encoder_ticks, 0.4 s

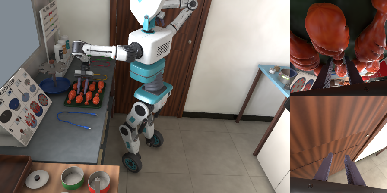R joints 25 138 14 139 -67 108 -58, 219 -446 1199, 5 -70 -71, -100 -6 -1, 36. L joints 97 42 -134 100 -91 100 1, 325 416 843, -43 62 -65, -83 -56 0, 36. Torso joints 363. Base. Camera -715 1309 1793, 41 -71 -58, -83 -55 10
2335,3617,2209,3629,1291,3276,1392,36,3153,2523,524,3186,1016,3182,2055,36,363,0,0,2048

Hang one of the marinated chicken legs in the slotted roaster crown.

2335,3617,2209,3629,1291,3275,1392,36,3153,2521,525,3183,1018,3182,2054,30,363,0,0,2048
